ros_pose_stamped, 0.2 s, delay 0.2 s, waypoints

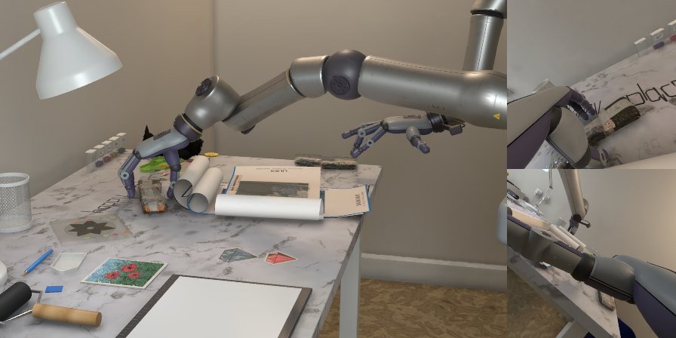R 514 36 772, 33 30 -90, 68 59 45, 98, tips 134 1 35, 28 115 137, 5 116 138, -21 151 116. L 749 529 760, 10 5 -99, -62 -78 -10, 67, tips 17 -10 137, 26 -93 138, 6 -93 138, -16 -93 134. Camera -645 1591 1284, 69 -68 -26, -70 -71 0
right_pose: {position: {x: 0.5135, y: 0.0357, z: 0.7718}, orientation: {x: 0.403, y: 0.886, z: 0.211, w: 0.090}}
right_gripper: {position: 0.0983}
right_thumb: {thumb_x: 0.1341, thumb_y: 0.0010, thumb_z: 0.0348}
right_index: {index_x: 0.0284, index_y: 0.1152, index_z: 0.1372}
right_middle: {middle_x: 0.0055, middle_y: 0.1163, middle_z: 0.1378}
right_ring: {ring_x: -0.0212, ring_y: 0.1507, ring_z: 0.1162}
left_pose: {position: {x: 0.7487, y: 0.5288, z: 0.7603}, orientation: {x: -0.942, y: 0.331, z: -0.040, w: 0.041}}
left_gripper: {position: 0.0665}
left_thumb: {thumb_x: 0.0167, thumb_y: -0.0097, thumb_z: 0.1367}
left_index: {index_x: 0.0263, index_y: -0.0926, index_z: 0.1382}
left_middle: {middle_x: 0.0055, middle_y: -0.0927, middle_z: 0.1378}
left_ring: {ring_x: -0.0155, ring_y: -0.0926, ring_z: 0.1336}

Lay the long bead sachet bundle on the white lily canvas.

right_pose: {position: {x: 0.5137, y: 0.0358, z: 0.7717}, orientation: {x: 0.400, y: 0.887, z: 0.212, w: 0.090}}
right_gripper: {position: 0.0981}
right_index: {index_x: 0.0282, index_y: 0.1152, index_z: 0.1373}
right_middle: {middle_x: 0.0055, middle_y: 0.1161, middle_z: 0.1378}
right_ring: {ring_x: -0.0209, ring_y: 0.1505, ring_z: 0.1163}
left_pose: {position: {x: 0.7489, y: 0.5291, z: 0.7594}, orientation: {x: -0.940, y: 0.335, z: -0.038, w: 0.041}}
left_gripper: {position: 0.0444}
left_thumb: {thumb_x: 0.0167, thumb_y: -0.0221, thumb_z: 0.1367}
left_index: {index_x: 0.0252, index_y: -0.0813, index_z: 0.1382}
left_middle: {middle_x: 0.0055, middle_y: -0.0804, middle_z: 0.1378}
left_ring: {ring_x: -0.0145, ring_y: -0.0803, ring_z: 0.1336}
